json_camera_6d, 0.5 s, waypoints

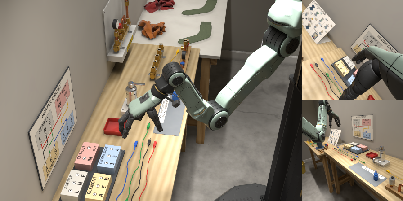R -34 114 1686, 1 79 61, -98 12 -14, 115, tips 19 -13 147, 30 125 149, 8 126 150, -13 49 88. Base. Camera 1471, -1 -79 -61
{"arm": {"position": [-0.034, 0.114, 1.686], "rotation": [0.180, 0.601, -0.779, -0.984, 0.117, -0.136], "gripper": 0.115, "thumb": [0.019, -0.013, 0.147], "index": [0.030, 0.125, 0.149], "middle": [0.008, 0.126, 0.150], "ring": [-0.013, 0.049, 0.088]}, "base": [0.000, 0.000, 0.000]}

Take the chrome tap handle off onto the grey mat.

{"arm": {"position": [-0.039, 0.102, 1.713], "rotation": [0.205, 0.599, -0.774, -0.979, 0.135, -0.156], "gripper": 0.105, "thumb": [0.019, -0.005, 0.149], "index": [0.030, 0.114, 0.150], "middle": [0.008, 0.118, 0.150], "ring": [-0.013, 0.048, 0.080]}, "base": [0.000, 0.000, 0.000]}
